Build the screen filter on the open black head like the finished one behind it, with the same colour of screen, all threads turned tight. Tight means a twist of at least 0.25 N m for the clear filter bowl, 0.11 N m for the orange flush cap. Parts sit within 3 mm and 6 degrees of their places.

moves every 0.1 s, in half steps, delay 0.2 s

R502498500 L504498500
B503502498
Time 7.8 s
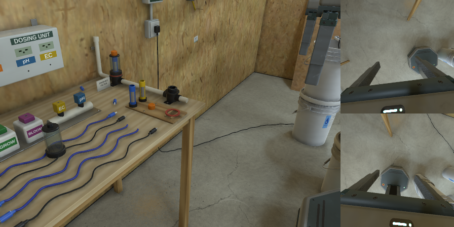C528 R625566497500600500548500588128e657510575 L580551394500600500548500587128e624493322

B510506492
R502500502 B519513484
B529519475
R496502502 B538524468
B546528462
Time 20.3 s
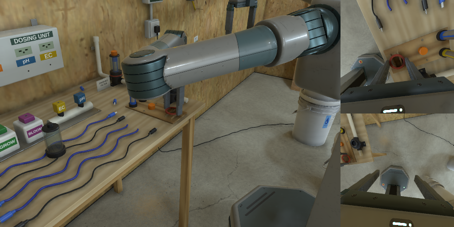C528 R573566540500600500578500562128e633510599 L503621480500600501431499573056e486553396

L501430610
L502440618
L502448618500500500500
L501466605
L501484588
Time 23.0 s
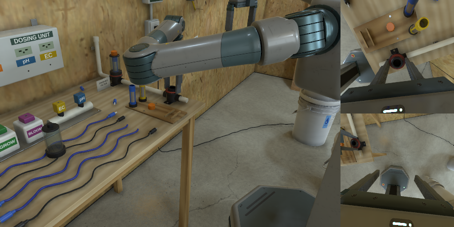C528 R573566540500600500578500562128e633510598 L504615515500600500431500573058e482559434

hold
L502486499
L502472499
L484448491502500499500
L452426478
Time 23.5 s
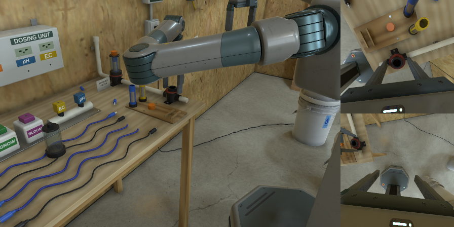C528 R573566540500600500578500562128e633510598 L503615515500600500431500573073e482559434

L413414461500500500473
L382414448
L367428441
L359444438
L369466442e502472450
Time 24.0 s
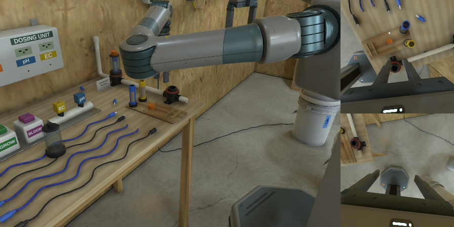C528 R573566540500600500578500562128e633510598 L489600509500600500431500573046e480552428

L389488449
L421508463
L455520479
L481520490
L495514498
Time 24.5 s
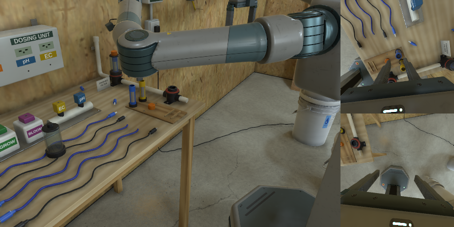C528 R573566540500600500578500562128e633510598 L465596499501600500431501573046e481547417

hold
hold
hold
hold
L503508501
L501520504
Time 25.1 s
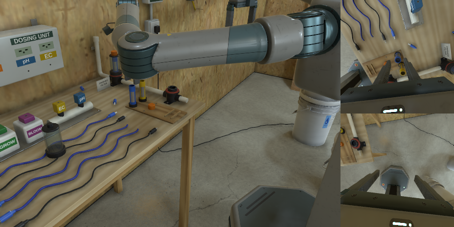C528 R573566540500600500578500562128e633510598 L463599498500600500431500573046e481547416

L500536504
L501544504
L501540502
L502530499
L502516499
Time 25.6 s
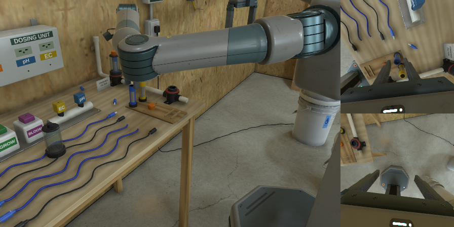C528 R573566540500600500578500562128e633510598 L463605499500600500431500573046e481549416

hold
hold
L504498500501500502473
hold
hold
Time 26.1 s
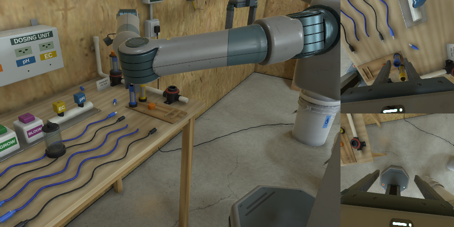C528 R573566540500600500578500562128e633510598 L463608499500600500431500573046e481551416

hold
hold
L502498499500500500493
hold
L502498499500500500504
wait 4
L502482499
L503462501
L505426502
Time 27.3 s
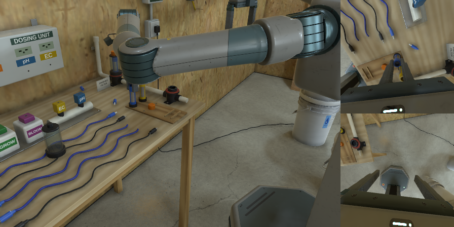C528 R573566540500600500578500562128e633510598 L463608499500600500431500573025e481551416

L512396504499500498500
L527378509
L546374518e492436529
L573392527e492428529
Re498504501 L597416537500500500500e496424534
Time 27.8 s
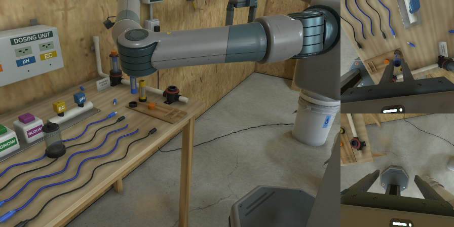C528 R573566540500600500578500562128e633510598 L465591500500600500431500573025e481546418

L617452544e497442542
L625484549e498464548
L625512549e497490553
L620534547
L604550538
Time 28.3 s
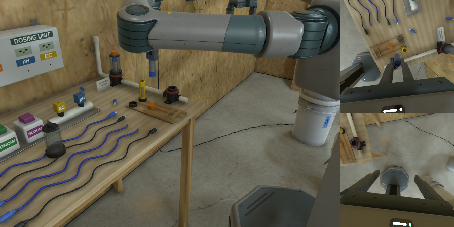C528 R573566540500600500578500562128e633510598 L486579508499600500431500573025e480533425

L581556530
L551550519
L527538509
L512522502
hold
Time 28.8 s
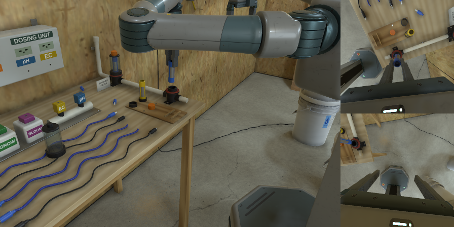C528 R573566540500600500578500562128e633510598 L503589515500600500431500573025e479536434

hold
hold
hold
L503506501
L501516502
L503528501499500503500
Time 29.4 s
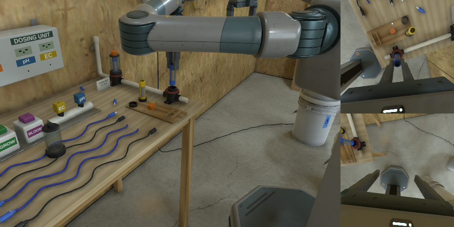C528 R573566540500600500578500562128e633510598 L504591515500600500431500573025e479538434

L503532501
L503528501
L502522499
L502514499
hold
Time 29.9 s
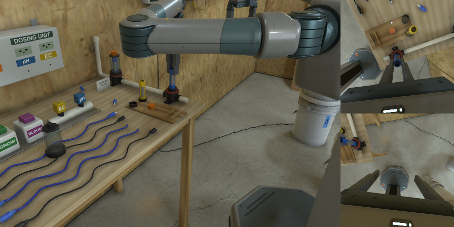C528 R573566540500600500578500562128e633510598 L504597515500600500431500573025e479540435

hold
hold
L502498499500500500517
L502494499
L502482499
L501468497
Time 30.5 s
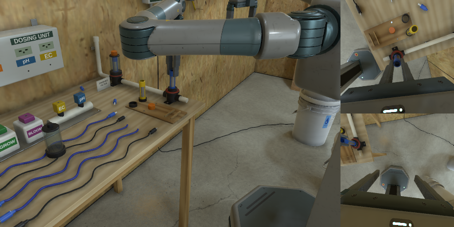C528 R573566540500600500578500562128e633510598 L503598515500600500431500573032e479541435

L491458488503498501500
L476456471503492501500
L447460442500480500500
L421466415500466500532
L403474397500454500500
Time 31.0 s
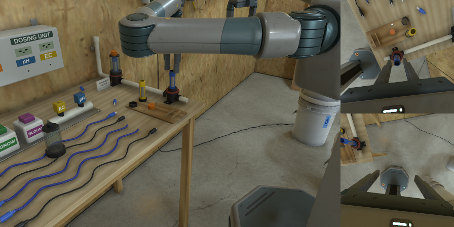C528 R573566540500600500578500562128e633510598 L502593514500600501431499572042e479539432

L394482385500446500500e516490377
L390486380500442500500
L390490380498442501500
L388494381498442501500
L388496381498442501500
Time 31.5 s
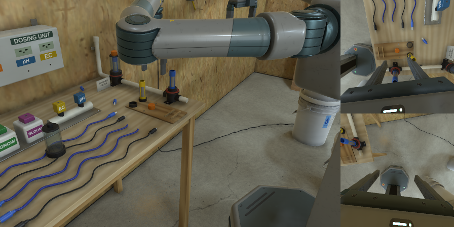C528 R573566540500600500578500562128e633509599 L482588494500600501412500547074e482537410

L387498379500440500500
L387498379501440502500
L387500379499440503500
L388502381499442503500
L388506381498442501500
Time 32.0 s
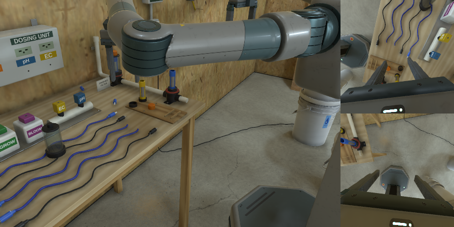C528 R573566540500600500578500562128e633510599 L459587469501600501400501507074e488536390

L388508381499442503500
L388510381499442503500
L390510380499442503500
L394514385499444503500
L399520394499450503500
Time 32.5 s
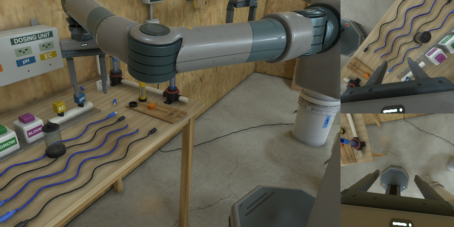C528 R573566540500600500578500562128e633510599 L435589444501600501406501466074e492536382

L415526411499464503500
L433528430499478503500
L459528456499488503500
L478526477
hold
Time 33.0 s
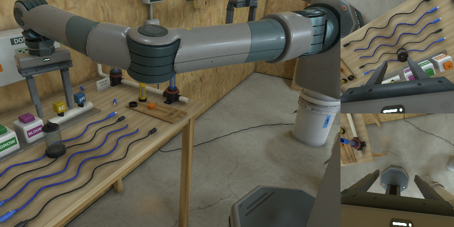C528 R573566540500600500578500562128e633510599 L415594423501600501422501438074e490537384

L500508500
hold
L503498501
hold
hold
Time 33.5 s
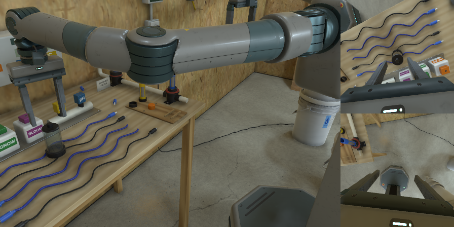C528 R573566540500600500578500562128e633510599 L412598421500600501423500436074e490538385

hold
L503508501
L501522502497500499500
L501542502
L501556502
L502562499
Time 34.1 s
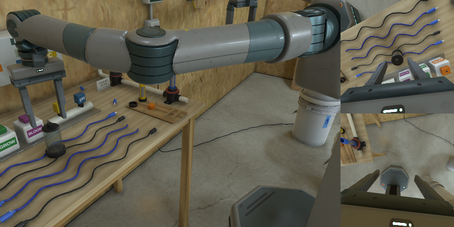C528 R573566540500600500578500562128e633510599 L412600421500600500423500436074e490538385

L501558497
L502546499
L502530499
L504516500
hold
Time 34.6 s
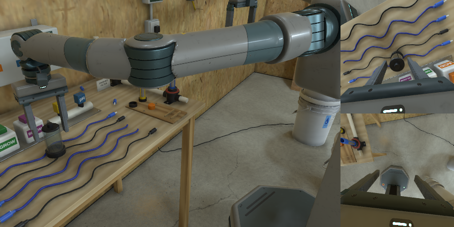C528 R573566540500600500578500562128e633510599 L412612421501600499423500436074e489541386

hold
L504496499501500502469
hold
hold
hold
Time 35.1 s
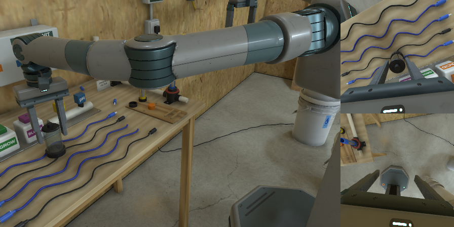C528 R573566540500600500578500562128e633510599 L412613421500600500423500436048e490542386

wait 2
L502480499500500500490
L503460503
L513422512502492499500
L527392526500482500500
L552378548500468500500
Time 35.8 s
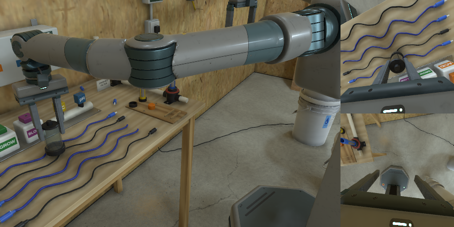C528 R573566540500600500578500562128e633510599 L412610421500600500423500436048e490541385

L573382570499456498500
L592396590499446498500
L604412603501442497500
L611428611501442497500
L617438615502442499500
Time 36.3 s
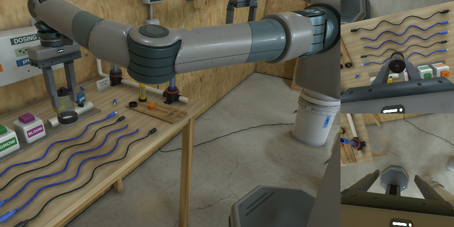C528 R573566540500600500578500562128e633510599 L424588433500600500443499418048e491537383

Re497500499 L620448616499442498500e485492532
L623454619499442498500
L624462621501442497500
L624466621501442497500
L624472623501440497500
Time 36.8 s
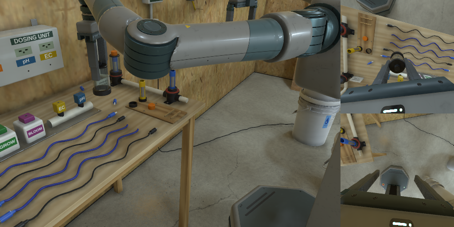C528 R573566540500600500578500562128e633509599 L447576457499600499481499402048e489535387

L624474623501440497500
L625480624501442497500e473484595
L624484623501442497500e475474598
L624488623499442498500e478460601
L624492623500442500500e482458611
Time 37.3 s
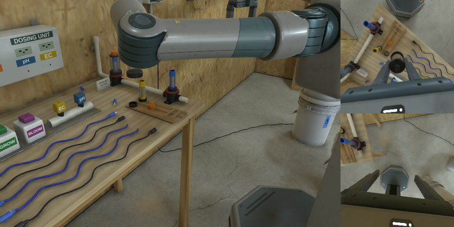C528 R573566540500600500578500562128e633509599 L471571482500600500523500403048e484535401

L623498619500446500500e488450615
L616504613502450499500e493462617
L601512597501462497500e497474605
L581520578501474497500
L554526549
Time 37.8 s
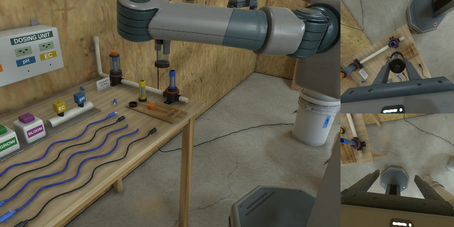C528 R573566540500600500578500562128e633509599 L495571506499600500558500418048e480526423

L530526527
L513518510
hold
hold
hold
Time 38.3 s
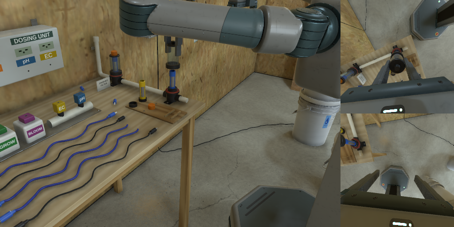C528 R573566540500600500578500562128e633509598 L503576514501600500564499424048e480525435

hold
L503510501501500502500
L503524501
L503548501
L502566499
L502578499
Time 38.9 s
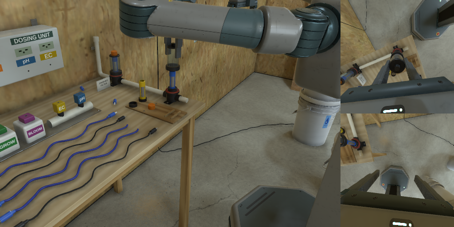C528 R573566540500600500578500562128e633509599 L503579515500600500564500423048e480526435

L502580499
L503570501501500502500
L502554499
L504536499501506502500
L502522499500512500500
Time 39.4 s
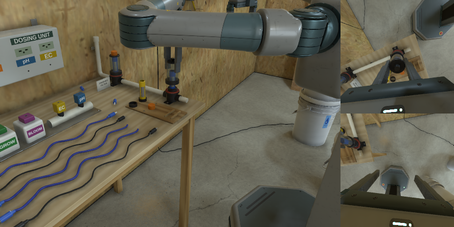C528 R573566540500600500578500562128e633509599 L503594515500600500564500423048e479534434

L502512499500526500500
L503506501500540500500
L501504504501562502500e498500505
L503502503501580502500
L503504503501580502500
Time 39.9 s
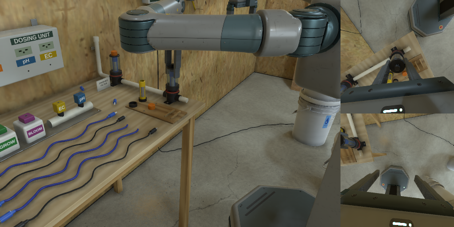C528 R573566540500600500578500562128e633509599 L503598514500600500552500414049e479537434

L503504503501568502500
L503504501501556502500
L503504501501552502500
L503504503501550502500
L503504503500554500500
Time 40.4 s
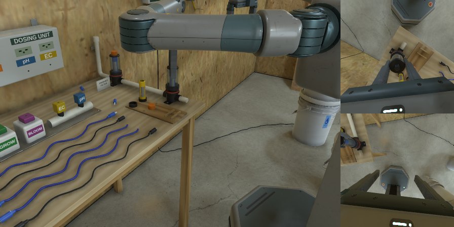C528 R573566540500600500578500562128e633509599 L503598515500600500505500400048e479536434

L503504503500580500500e499500503
L503504503500610500500
L503504503500634500500
L503504503500642500500
L503504503500646500500e499500503
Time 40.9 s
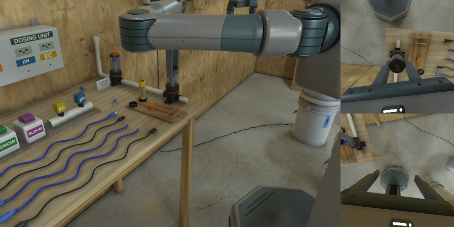C528 R573566540500600500578500562128e633509599 L503598515500600500453500412048e479536434

L503504503500646500500
L503504503500648500500
L503504501500646500500
L503504501500648500500
L503504501498646501500e500502504
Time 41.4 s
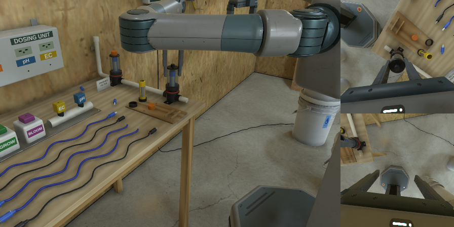C528 R573566540500600500578500562128e633509599 L503599515500600500400500495048e479536434

L503504501498648501500
L503504501498646501500
L503504501498648501500
L503504501498646501500e499502503
L503504501499646503500
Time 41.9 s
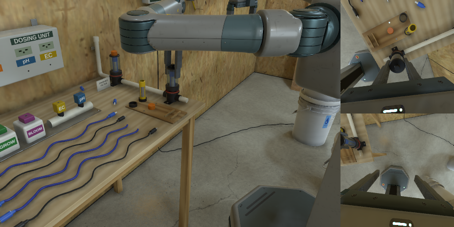C528 R573566540500600500578500562128e633509599 L503599515500600500445500583048e479537433

L503504501499646503500
L503504501499648503500
L503504501499648503500
L501504502499648503500e499500503
L501504502499646503500
